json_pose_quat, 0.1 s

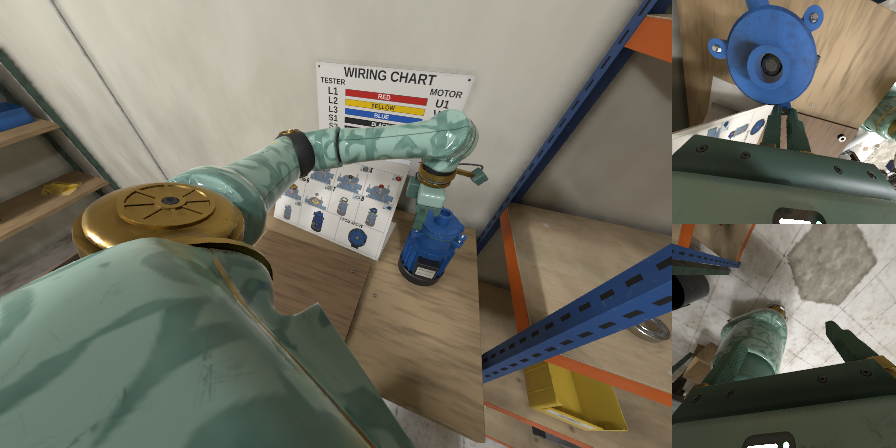R 258 -288 -13, 0 -1 -100, -12 -99 1, 110. L 484 264 213, -1 -1 -100, -79 -61 1, 9. Base. Head 55 46. Camera 104 66 598, 40 57 -72, 82 -57 0
{"right": {"position": [0.258, -0.288, -0.013], "rotation": [0.004, 0.998, -0.059, -0.001], "gripper": 0.110}, "left": {"position": [0.484, 0.264, 0.213], "rotation": [0.004, 0.898, -0.441, -0.001], "gripper": 0.009}, "base": [0.000, 0.000, 0.000], "head": [0.961, 0.803]}

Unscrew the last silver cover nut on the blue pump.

{"left": {"position": [0.483, 0.262, 0.213], "rotation": [0.004, 0.962, -0.274, -0.005], "gripper": 0.000}}
